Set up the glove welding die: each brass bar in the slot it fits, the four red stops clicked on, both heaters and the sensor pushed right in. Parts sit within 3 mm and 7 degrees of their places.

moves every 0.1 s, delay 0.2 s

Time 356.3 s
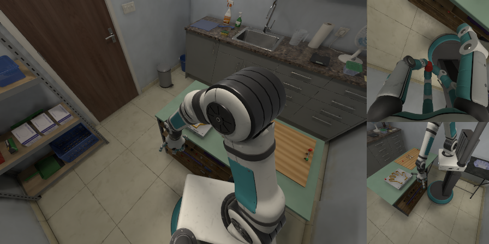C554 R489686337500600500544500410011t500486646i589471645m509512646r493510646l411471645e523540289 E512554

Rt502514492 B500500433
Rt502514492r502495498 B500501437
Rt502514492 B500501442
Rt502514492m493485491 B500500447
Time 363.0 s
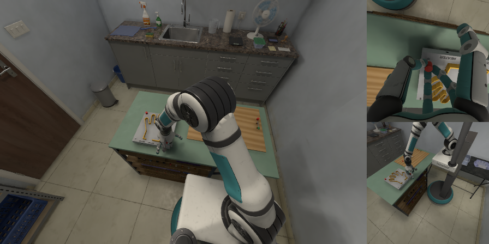C554 R474698354498600507443493582011t500486646i589471645m508512646r493510646l411471645e513553302 E512554

Rt502518489
Rt502518489
Rt502518489
Rt502518488
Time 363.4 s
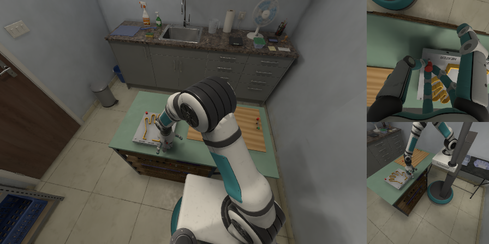C554 R474698353498600507443493582011t500486646i589471645m508512646r493510646l411471645e513553302 E512554

R501500499t502518488
R500503499500500499500t502518488
R500504499t502518488
R501503499t502518488
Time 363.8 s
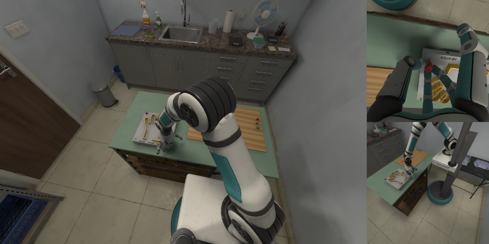C554 R474698353498600507443493582011t500486646i589471645m508512646r493510646l411471645e513553302 E512554

R501502499t502518489
R501502499t502518489
R500501499t502518489m490480486
R501501499t503518489
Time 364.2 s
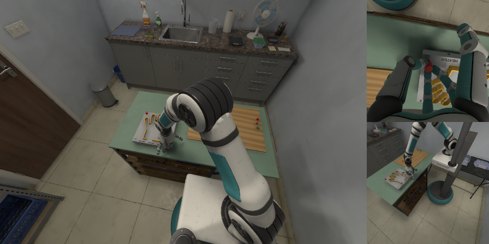C554 R474700353499600507443493582011t500486646i589471645m508512646r493510646l411471645e512554303 E512554

R501501499t503518488
R501501499t503518488
R501501499t502518488
R501502499t502519488m490479485r504493496
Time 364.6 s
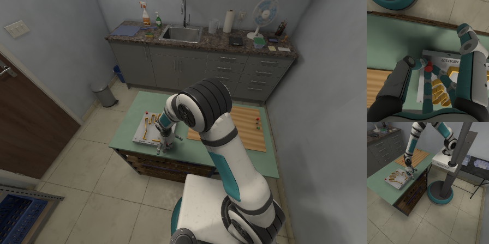C554 R474701353498600507443493582011t500486646i589471645m508511646r493509646l411471645e512555303 E512554

Rt503522485m489478483r505491494
R501502499t503524484m488476482r507489493
R501503499t503525482m487476481r507488492
Rt503525483
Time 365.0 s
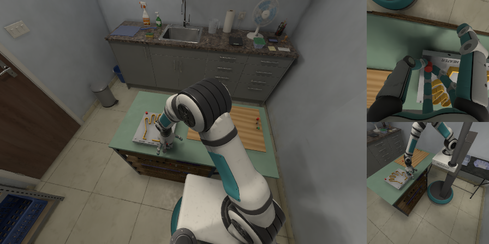C554 R474701354498600507443493582010t500486646i589471645m508511645r493509645l411471645e511555304 E512554

R501499499t503524483r507489493
Rt502524483
Rt502524483
Rt502524483
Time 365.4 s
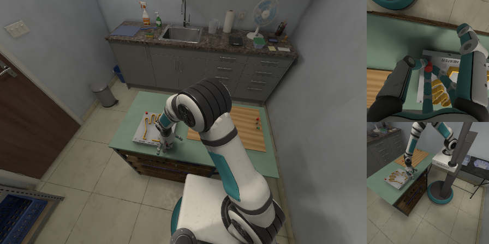C554 R474701354498600507443493582010t500486646i589471645m508511645r493509645l411471645e512555304 E512554

Rt502524483m488476481
Rt502524483
R501498498t502524483
R501495498t502525483
R500493499t502524483
R500493500t502523485m489477483r505491494
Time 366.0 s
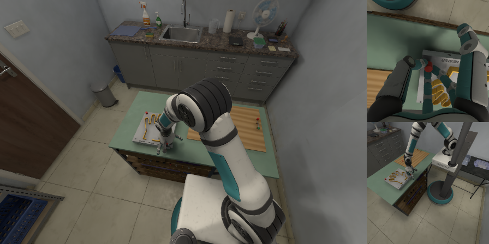C554 R474701353499600507443493582010t500486646i589471645m508511645r493509645l411471645e512555303 E512554

R500495500t502518489i499500501m492480487r502495497l501501500
Rt502518489
Rt502519488
Rt502519488l499500500
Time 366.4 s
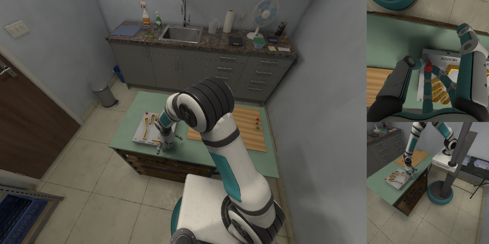C554 R474699353499600507443493582010t500486646i589471645m508511645r493509646l411471645e512553302 E512554

Rt502519488
Rt502519488
Rt502519488i501500499
Rt502519488
Rt502519488
R501499499499500500500t502519488
R500499499498500498500t502519488
R499501499t502519488
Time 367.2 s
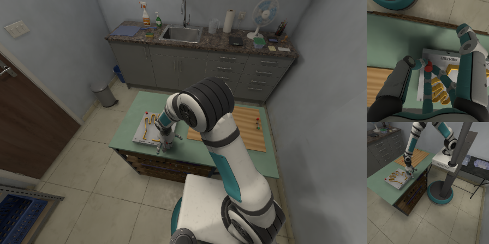C554 R474699353499600507443493582010t500486646i589471645m508511646r493509646l411471645e512553302 E512554

R499502499t502519488
R501502499t502519488
R501502499t502519488
R501502499t502519488
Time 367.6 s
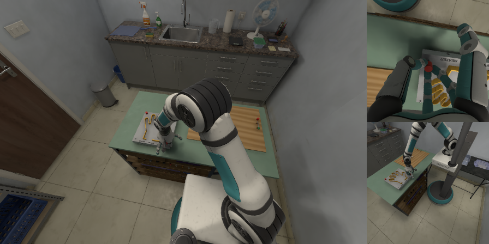C554 R473700353500600505443496582010t500486646i589471645m508511646r493509646l411471645e512555303 E512554

R501501499t502519488
R501501499t502519488
R501501499t502519488
R500501499t502519488
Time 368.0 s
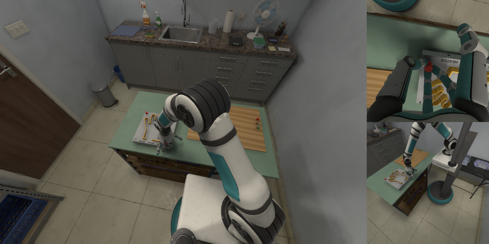C554 R473701353500600505443496582010t500486646i589471645m508511646r493509646l411471645e511555304 E512554

R500502499t502519488
R501502499t502522486m490479485r504493496
R501501498t502522486
R501500498t502522486
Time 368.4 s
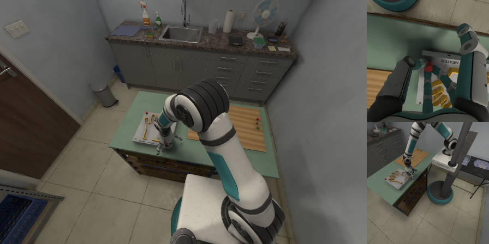C554 R473702354500600505443496582010t500486646i589471645m508511646r493509646l411471645e511556304 E512554

Rt502521486
Rt502521486m491478485
Rt502521486
Rt502521486
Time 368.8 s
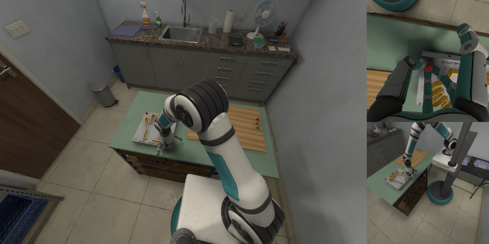C554 R473702353500600505443496582010t500486646i589471645m508512646r493510646l411471645e511556304 E512554

R501501499t502521486
R501503499t502521486
R501504499t502521486
R501504499t502521486m490477484r505492495
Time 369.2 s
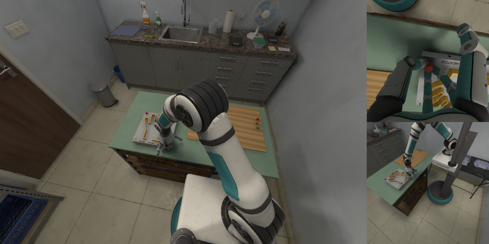C554 R473703353500600505443496582010t500486646i589471645m508512646r493510646l411471645e510556304 E512554

R500507499t502523484m488475482r506490494
R500509499t502524483m488474481r507489493
R500511499t500523484m487481486r513482486
R501513499r513482485
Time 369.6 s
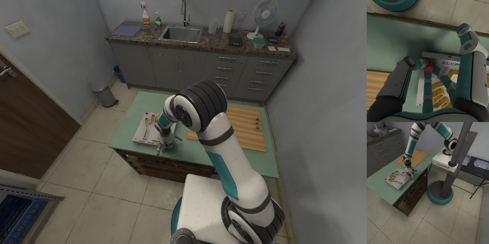C554 R473703354500600505443496582010t500487645i589471645m508512646r493510646l411471645e510557306 E512554

R500500500
hold
hold
R501500499
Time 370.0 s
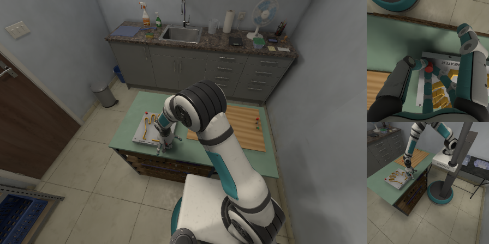C554 R473703354500600505443496582010t500487645i589471645m507512646r493510645l411471645e510557305 E512554

hold
hold
R501498498
R501496498
Rt500521486i499500501m489482487r511485488
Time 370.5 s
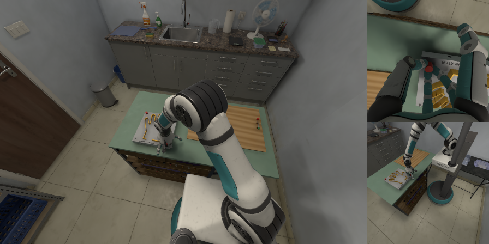C554 R473703354500600505443496582009t500487645i589471645m507512646r493509645l411471645e510557305 E512554

R500497499t500516490m491485490r508488491l501500500
hold
hold
Rt500517489
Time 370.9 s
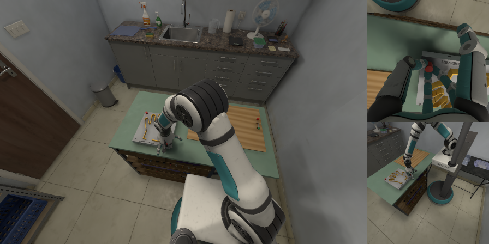C554 R473702353500600505443496582010t500487645i589471645m507512646r493509645l411472646e511556304 E512554

hold
R501499499
R501500499
R501501499t500513492m494489493r507491494l499500500
Rt500505498m498496498r502497498l499500500
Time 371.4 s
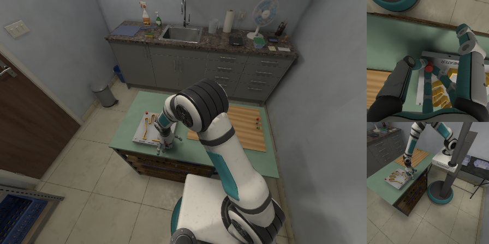C554 R473702353500600505443496582010t500486646i588471646m507512646r493509645l412472646e511556304 E512554

Rt500499500m500501500r500501500l501500500
Rl501500500
Rt500500499m500501499r500500499
Rt500500499r500500499
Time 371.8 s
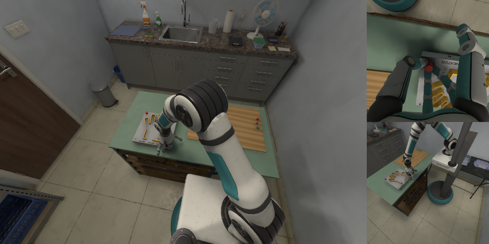C554 R473703354500600505443496582013t500485646i588471646m508514647r492510646l412472646e510557305 E512554

Rt500497499m502502499r498502499
Rt500496500m503503500r497503500
hold
Ri510497495m502501501r498504501l490497495
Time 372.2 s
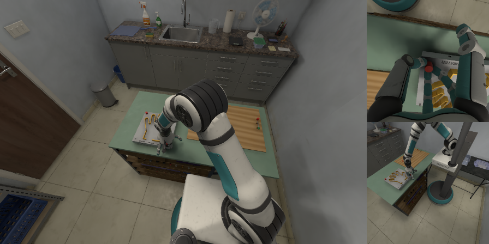C554 R473703353500600505443496582016t500483645i588471646m509515646r491511645l412472645e510557305 E512554

Ri513496492l484495491
R500497498497500500500i513496492r499502501l484495490
R500495498494500500500t500500501i518494487m500499500r500500501l483494487
R500496498t500504501m498496500r502497501
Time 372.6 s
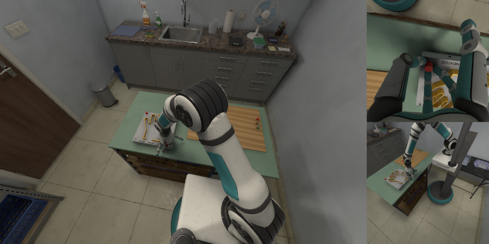C554 R473703353500600505443496582023t500480646i597468641m511517646r489515646l402468640e510557305 E512554

R500498499499500501500
Rt500505500m497496500r503495500
Rt500506500m497496500r504495500
Rt500506500m497496500r501499500
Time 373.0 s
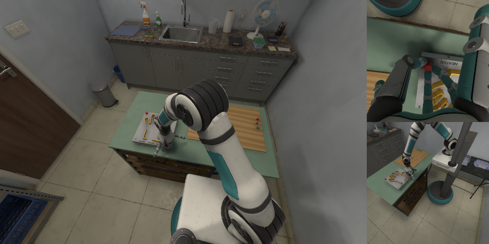C554 R473702353500600500443500582017t500483647i611464631m510514647r490513647l388464630e511557305 E512554

Rt500506496i501500499m497496497r504495496
R501499499t500515489i499500501m492489491r509487490l502501502
Rt500522483i496501504m488483486r513481485l504502504
Rt500518488i493502506m490487490r510485489l506502505
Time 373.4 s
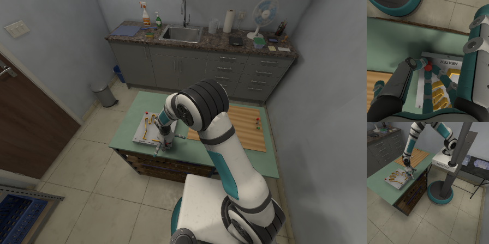C554 R473702353500600500443500582014t500486647i611464631m509512647r491512647l388463629e511557305 E512554

Ri492503506l506502505
Rt500516490i493502505l506502505
Ri495502504l506502505
Ri494502504l506502504
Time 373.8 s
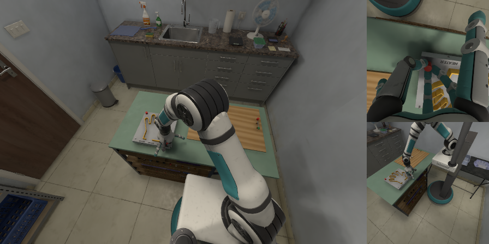C554 R473702353500600500443500582012t500487646i603466637m508512646r492512647l394466634e511557305 E512554

Ri494502504l506502504
Ri498501502l507502504
Ri498501501l507502504
Rl507502504
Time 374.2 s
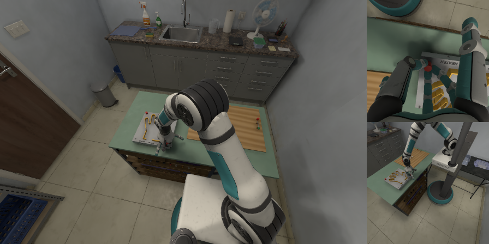C554 R473702353500600500443500582012t500487646i597468642m508512646r492512647l401468639e511557305 E512554

R501501499l506502503
R501503499i498501501r511486490l505502503
R501504499i497501501r511486489
R501506498t500519488m489486489r512484488
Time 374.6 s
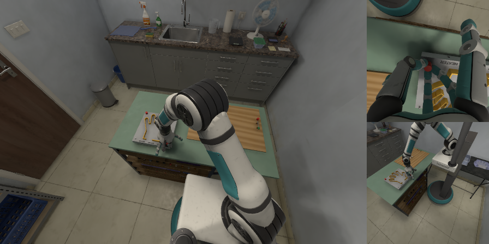C554 R473702353500600500443500582012t500487646i596469642m508512646r492511647l408470644e511557306 E512554

R501508498t500521485i497501501m488484487r513482486
R501509498t500524484i496501502m487482486r514481485
R501510498m487483487
R501509498t500524483m487483487
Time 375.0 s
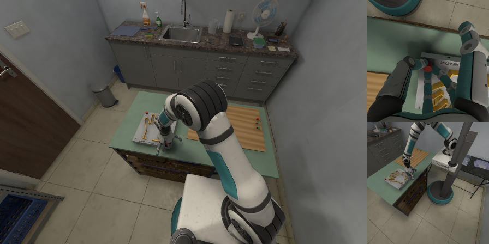C554 R473703353499600500443499582011t500487646i592470644m508511645r492511646l411471645e510558306 E512554

R501508498
R501505498
R502503498
R502500498
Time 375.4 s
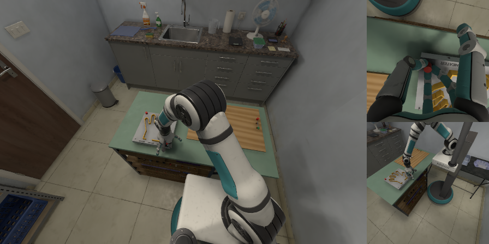C554 R472703354500600500443499582011t500487645i589471645m508511645r492511646l411471645e510558307 E512554

hold
R501500499
hold
hold
Rt500523484m488483487
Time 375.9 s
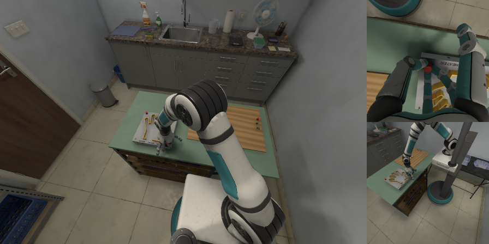C554 R473703353500600500443500582011t500487646i589471645m508511645r491511646l411471645e511558306 E512554

Rt500511494m494491495r507491494
R501500499t500499500m499500500r500499500
Rm500501500r500501500
Rm500501500r500501500
Rt500500499m500501499r500501499
R501499498t500499499m501501499r499501499
R501495498t500497499m502502499r498503499
R501489499t500497500m502502500r498503500
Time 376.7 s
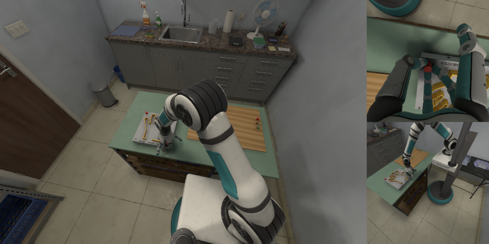C554 R473703353500600500443500582016t500484646i589471645m509513646r490513647l411471645e511558306 E512554

R503482500t500498500
R506479501t500499501i512496494m501501501l489496494
R516485504t500499501i513496492m501501501l485495491
R528493508t500497501i513496492m502502501r499502500l485495491
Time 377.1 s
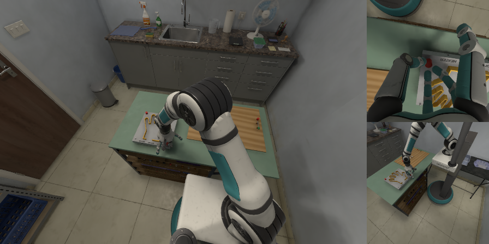C554 R474698353500600500443500582022t500481645i589471645m511515645r488516646l411471645e512555304 E512554

R542498513500501499500i507498494l488496491
R554499517i512496490m501502500l490497492
R560499519i513496489l495498496
R561499519i511496490m500501500l494498494
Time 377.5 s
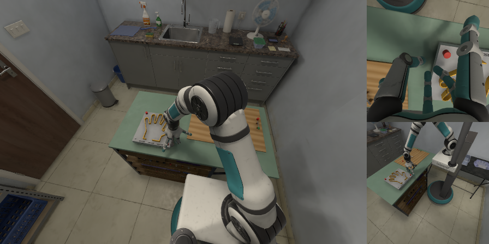C554 R488695358500600500444500583026t500479646i601467639m513517646r488517646l393465635e519551305 E512554

R561499519501501499500l497499497
R562499520i504499496
R562499520i504499496
R562499519l499500499
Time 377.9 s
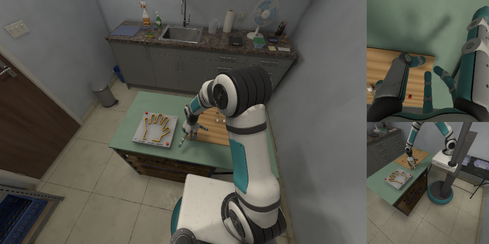C554 R515695367500600500444500583027t500478646i610464632m513518646r487518646l388464630e532550309 E512554

R562499519501501498500
R561499520
R561500520
R562499520500501499500
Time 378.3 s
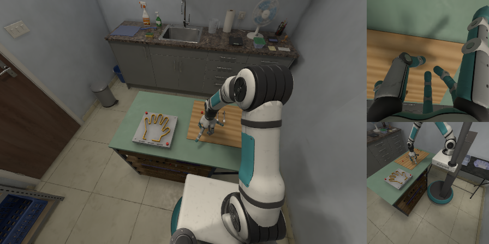C554 R542695376501600501445500584027t500478646i610465632m513518646r487518646l387464629e545551313 E512554

R562499520
R562499519501501499500
R562499519
R561499520501501498500
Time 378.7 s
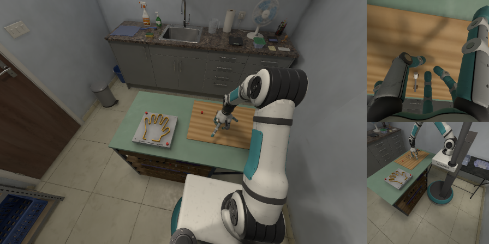C554 R569695386501600500446500584027t500478646i610465632m513518646r487518646l387464629e558555318 E512554

R561499520
R561499520
R562499519501501499500
R561500519
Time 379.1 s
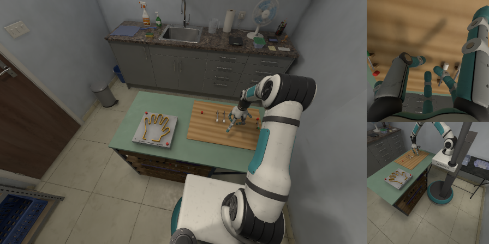C554 R597695395503600501447500585027t500478646i610465632m513518646r487518646l387464629e571563321 E512554

R560499519
R558499518501501499500
R553499517
R547500515
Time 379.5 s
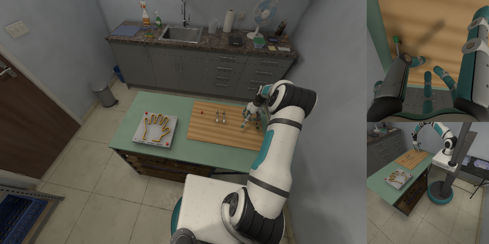C554 R624695404503600501448500585027t500478646i610465632m513518646r487518646l387464629e584575325 E512554

R538500512
R530501509
R521506506
R514510504501501499500
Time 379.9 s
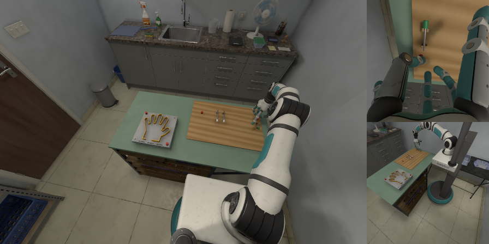C554 R643695411503600502448500586027t500478646i610465632m513518646r487518646l387464629e593592327 E512554

R507509502
R503506500
hold
R499500499
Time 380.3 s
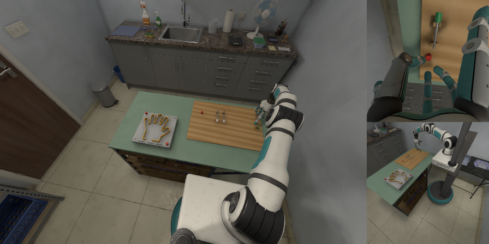C554 R648699412504600502449500586027t500478646i610465632m513518646r487518646l387464629e596603328 E512554

hold
hold
hold
hold
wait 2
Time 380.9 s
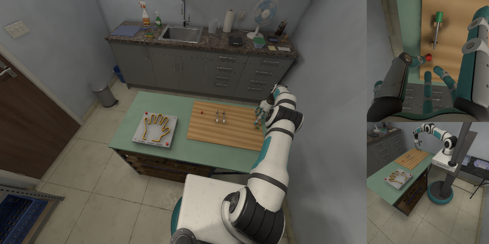C554 R649700413504600502449500586027t500478646i610465632m513518646r487518646l387464629e596604328 E512554

hold
R499500499
R499502500500499499500
R499509501
R499516501
R499520500
R499518499
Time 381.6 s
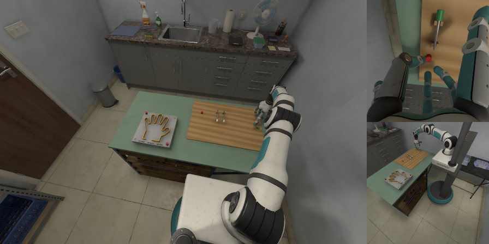C554 R648703413505600502448501585027t500478646i610465632m513518646r487518646l387464629e596606329 E512554

R499513499
R500507499t500502500i503499497m500499500r501499500
R500503499t500505500m498497500r503496500
hold
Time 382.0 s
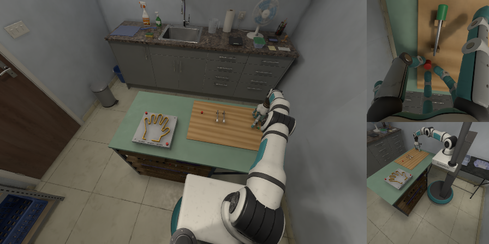C554 R648710413505600502448500586027t500478646i610465632m513518646r487518646l387464629e596613329 E512554

Rt500505500m497497500r503496500
Rt500505500m497496500r503496500
Rt500505500r503496500
Rt500503500m497496500r503496500
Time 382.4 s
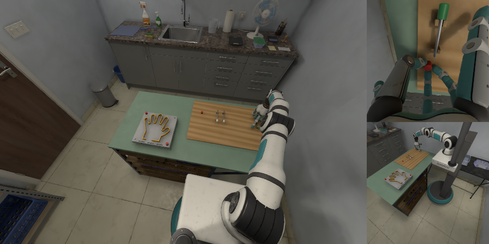C554 R648711413505600502448500586018t500484647i610464632m511515646r490514647l387464629e596614329 E512554

Rt500505497i502499498m498496498r503496497l501500501
Rt500515490i500499500m492489492r508489491l504501504
Rt500524483i497501503m488483486r512483485l506502505
Rt500525482i494502505m486482485r513481485l506502505
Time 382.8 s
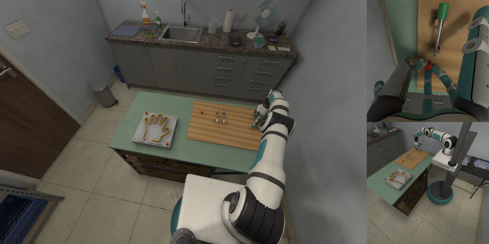C554 R648711414505600502448500586014t500486647i610464632m509513647r491512647l387464629e596614329 E512554

R499496498i493503506l506502505
R499492498i493502505m487483486l506502505
R499483499i495502504l506502505
R498473499l506502504
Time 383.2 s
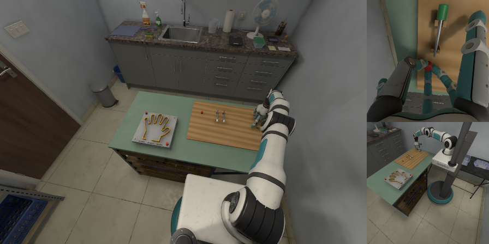C554 R648710413505600502448500586011t500487646i605466637m509512646r492511646l394466635e596613329 E512554

R491467499500498500500i496501503l506502504
R479470498500496500500i498500501l505502503
R464479498500494500500l506502503
R448489498500491500500
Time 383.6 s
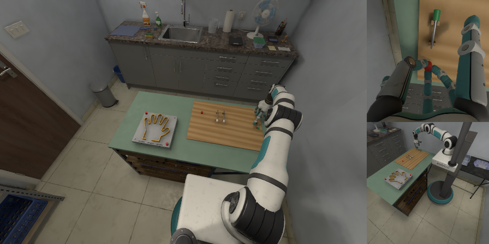C554 R645699413505600503446500584011t500487646i600468640m509512646r492511646l401468640e595603329 E512554

R437496498500489500500l505501503
R433498498500489500500l505501502
R432499497499488500500
R432499497499488501500
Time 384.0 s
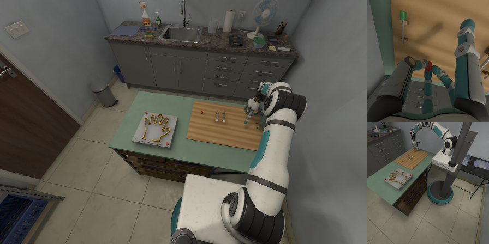C554 R622695413505600504435500576011t500487646i596469643m509512646r492511646l407470643e585584328 E512554

R433499498500488501500
R433499498500488501500
R433499497500488501500
R433499497500488500500
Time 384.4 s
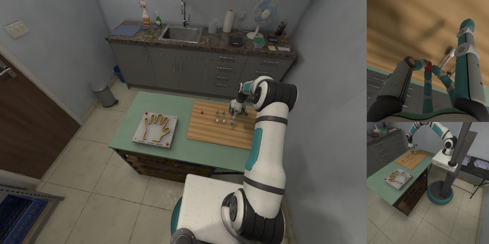C554 R592695412504600504422501563011t500487646i596469643m509512646r492511646l411471645e571574328 E512554

R433499498500488500500
R433499498500488501500
R433499498500488501500
R433498498500488501500
